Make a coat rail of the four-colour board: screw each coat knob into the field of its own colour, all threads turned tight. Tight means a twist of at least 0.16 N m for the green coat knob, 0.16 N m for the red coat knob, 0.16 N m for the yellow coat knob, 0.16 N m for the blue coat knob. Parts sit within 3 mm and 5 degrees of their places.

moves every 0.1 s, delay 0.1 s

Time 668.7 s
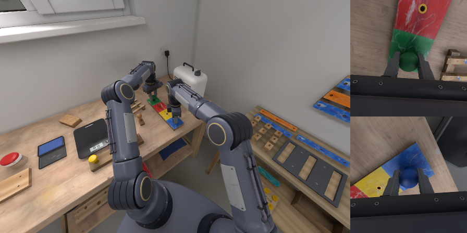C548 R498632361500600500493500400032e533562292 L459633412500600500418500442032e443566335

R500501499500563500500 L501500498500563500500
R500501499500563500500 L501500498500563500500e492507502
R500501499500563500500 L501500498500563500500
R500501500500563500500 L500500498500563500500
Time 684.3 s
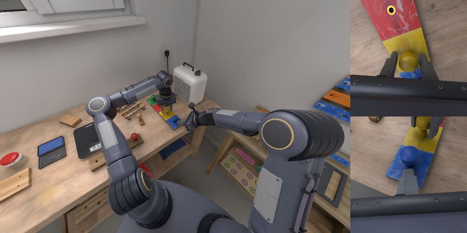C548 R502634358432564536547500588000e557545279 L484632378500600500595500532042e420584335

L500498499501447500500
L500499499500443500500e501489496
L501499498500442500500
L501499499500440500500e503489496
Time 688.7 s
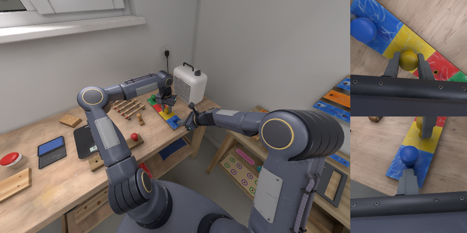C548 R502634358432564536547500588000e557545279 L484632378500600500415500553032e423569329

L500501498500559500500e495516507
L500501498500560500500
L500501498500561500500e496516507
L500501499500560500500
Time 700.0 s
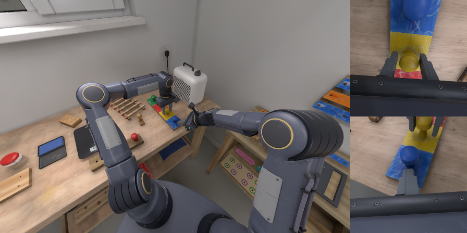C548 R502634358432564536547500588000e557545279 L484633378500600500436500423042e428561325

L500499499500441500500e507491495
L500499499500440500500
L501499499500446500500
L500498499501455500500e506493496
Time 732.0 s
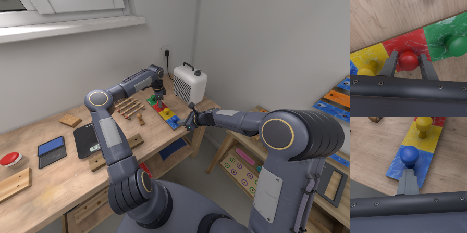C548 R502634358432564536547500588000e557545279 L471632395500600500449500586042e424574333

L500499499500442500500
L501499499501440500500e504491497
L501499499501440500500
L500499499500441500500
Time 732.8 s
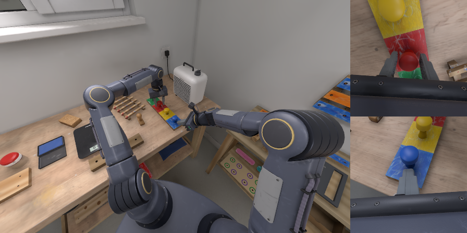C548 R502634358432564536547500588000e557545279 L471632395500600500419500441042e428566330

L501498499500441500500
L500500499500441500500
L500499499500442500500e506493497
L501499499501441500500
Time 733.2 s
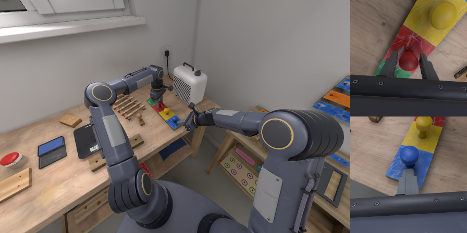C548 R502634358432564536547500588000e557545279 L471632395500600500478500402042e431563329

L500499499500442500500
L501499498500451500500e506494498
L500498499500461500460
L500499499500478500460
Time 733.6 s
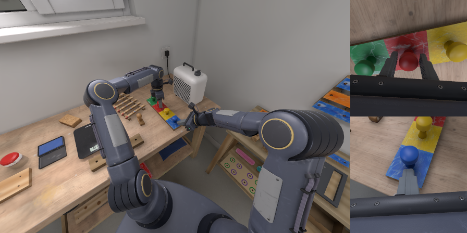C548 R502634358432564536547500588000e557545279 L471632395500600500546500411042e433560327

L500499499500492500460
L501499499
hold
L501499499501500500467
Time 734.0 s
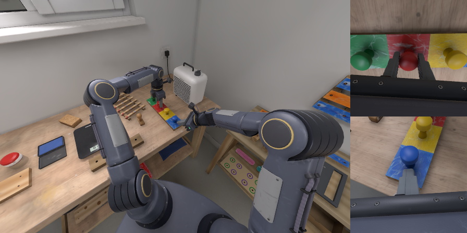C548 R502634358432564536547500588000e557545279 L471632395500600500553500415032e434560327

L501499499501502500500
L501500499500513500500
L501500499500527500500
L501501499500543500500e493509504
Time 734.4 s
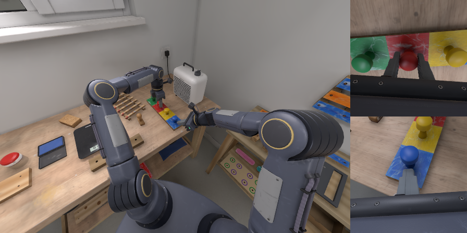C548 R502634358432564536547500588000e557545279 L471632395500600500537500407032e433560328

L501501499500554500500
L501501499500557500500
L501501499500560500500e493510504
L501501499500560500500
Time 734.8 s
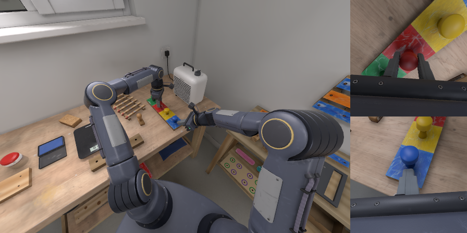C548 R502634358432564536547500588000e557545279 L471632395500600500460500408032e430564329

L501501499500559500500
L501501499500559500500e493511504
L501501499500559500500
L500501499500559500500e493512504
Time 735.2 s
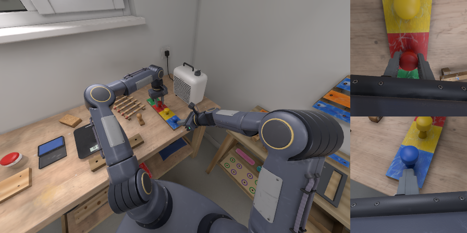C548 R502634358432564536547500588000e557545279 L471632395500600500405500468032e428567330

L500501498500558500500
L500501498500560500500e494511504
L500501499500559500500
L500501499500559500500e494512504
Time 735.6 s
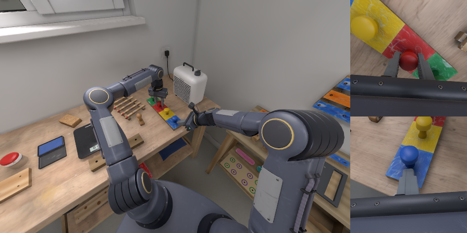C548 R502634358432564536547500588000e557545279 L471632395500600500412500548032e425571331

L500501499500559500500
L500501499500560500500e495512504
L500501499500559500500
L500501499500559500500e496511504
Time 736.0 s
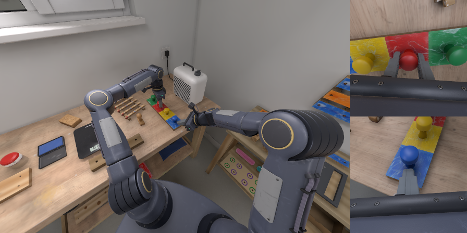C548 R502634358432564536547500588000e557545279 L471632395500600500486500599032e424575333

L500501499500559500500
L500501499500559500500e496511503
L500501499500559500500
L500501499500559500500e497511503
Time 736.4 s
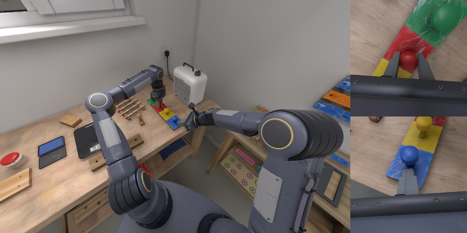C548 R502634358432564536547500588000e557545279 L471632395500600500556500583032e422579334

L500501499500557500500
L500501499500549500500
L500501499500538500500e498508502
L500501499500522500500
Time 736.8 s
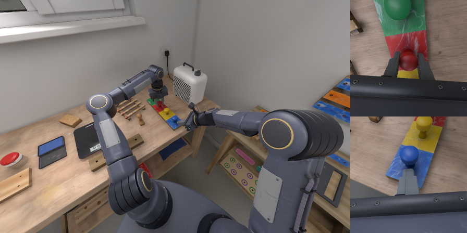C548 R502634358432564536547500588000e557545279 L471632395500600500596500528032e422581335

hold
hold
hold
L500501499500500500510
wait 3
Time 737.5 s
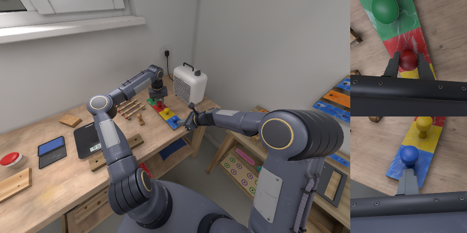C548 R502634358432564536547500588000e557545279 L471632395500600500598500520032e422582335

hold
hold
L501498499501492500500
L501498499501480500500
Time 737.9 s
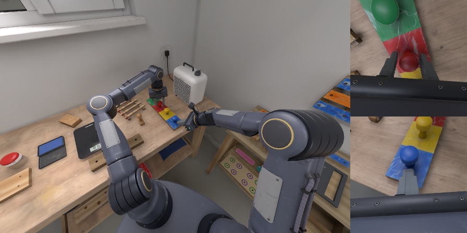C548 R502634358432564536547500588000e557545279 L471632395500600500598500521042e421582335

L501499499500465500500
L501499498500452500500e502496499
L500499499500444500500
L500499499500441500500
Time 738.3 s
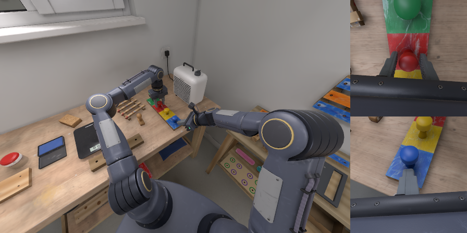C548 R502634358432564536547500588000e557545279 L471632395500600500573500568042e422579334

L500499499500440500500e503492498
L501499498500441500500
L500499499500442500500
L501498499500441500500e504492498
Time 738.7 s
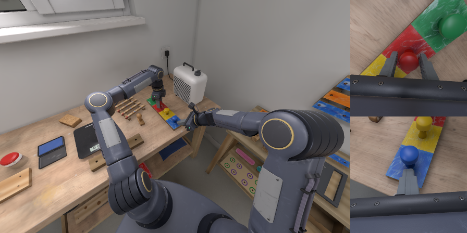C548 R502634358432564536547500588000e557545279 L471632395500600500498500600042e423575333

L501499499500442500500
L500499499500440500500
L500499499500441500500e504492497
L500499499500441500500
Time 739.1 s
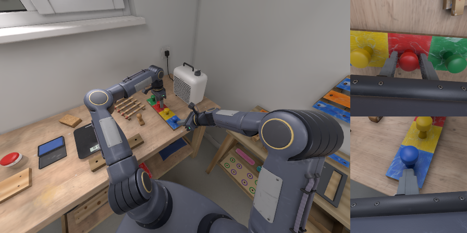C548 R502634358432564536547500588000e557545279 L471632395500600500419500559042e425572332

L501499499500440500500e505493498
L501498499501441500500
L501499499500441500500e504493496
L500499499500441500500
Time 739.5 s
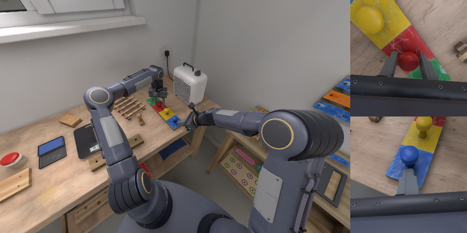C548 R502634358432564536547500588000e557545279 L471632395500600500401500489042e427568330

L500499499500441500500
L500498499501440500500e505492497
L501498499501440500500
L500500499500441500500
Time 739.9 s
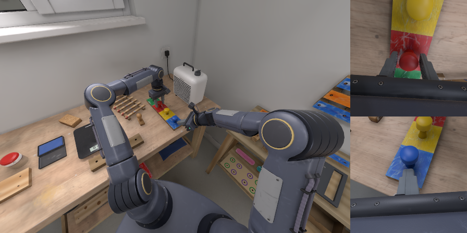C548 R502634358432564536547500588000e557545279 L471632395500600500441500419042e429564329

L501499499500442499500
L501499499500441499500e506493497
L500499498500446500500
L500499499500455500500
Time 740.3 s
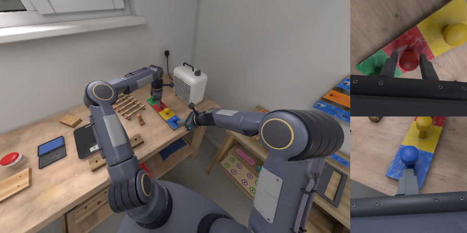C548 R502634358432564536547500588000e557545279 L471632395500600500519500402042e432561328

L501498499500470500460
L501499499500486500460
L500499499500496500460
L500499499
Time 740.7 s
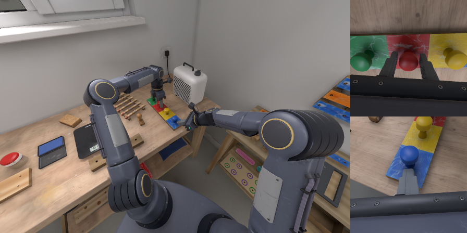C548 R502634358432564536547500588000e557545279 L471632395500600500553500415042e434560327

hold
L501499499501500500467
hold
hold
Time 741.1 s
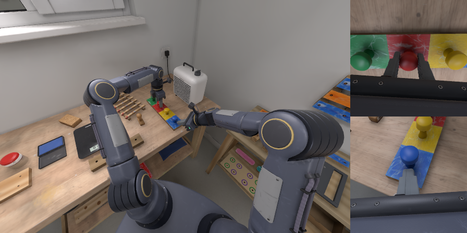C548 R502634358432564536547500588000e557545279 L471632395500600500553500415032e434560327

L500500499500508501500e497505503
L500500499500520501500
L500501499500535500500
L501501499500548500500
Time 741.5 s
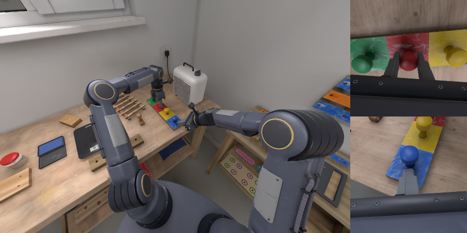C548 R502634358432564536547500588000e557545279 L471632395500600500536500407032e432561328

L501501499501556500500e493509504
L501501499501559500500
L500501499500560500500
L500501499500559500500e492511504
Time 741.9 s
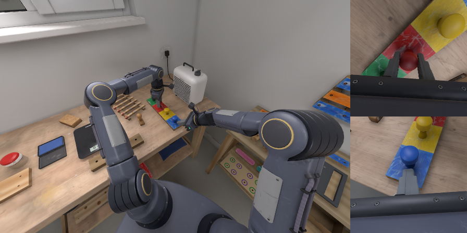C548 R502634358432564536547500588000e557545279 L471632395500600500452500412032e430564329

L500501499500560500500
L500501499500560500500
L500501498500559500500e493511504
L501501498500560500500
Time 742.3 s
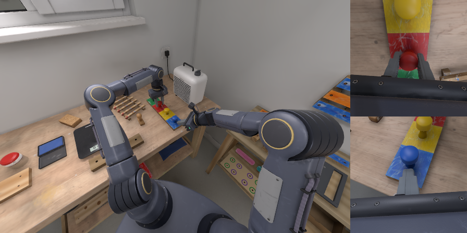C548 R502634358432564536547500588000e557545279 L471632395500600500406500466032e427568331

L500501498500560500500
L500501498500560500500e494511504
L500501498500560500500
L500501499500559500500
